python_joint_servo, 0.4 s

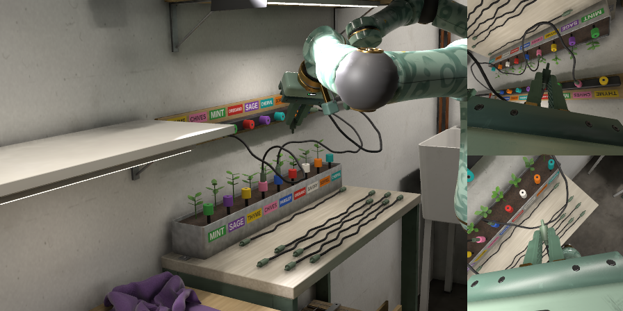R joints 121 15 -108 105 -128 116 -100, 460 -100 1171, 34 -37 -86, -58 -80 12, 11. L joints 92 76 -79 134 -123 68 -1, 446 232 1176, 58 -38 -72, 66 74 14, 12. Torso joints 408. Base. Camera -202 1384 1362, 57 -80 -20, -82 -57 -4
right.servo_j([2.107, 0.265, -1.888, 1.829, -2.237, 2.022, -1.743])
right.gripper.move(0.011)
left.servo_j([1.602, 1.323, -1.375, 2.331, -2.143, 1.181, -0.014])
left.gripper.move(0.012)
torso.move(0.408)
base.move(0.000, 0.000, 0.000)

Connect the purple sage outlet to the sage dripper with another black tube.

right.servo_j([2.050, 0.140, -1.913, 1.504, -2.220, 1.856, -2.030])
right.gripper.move(0.000)
left.servo_j([1.503, 1.204, -1.377, 2.182, -2.297, 0.941, 0.254])
left.gripper.move(0.000)
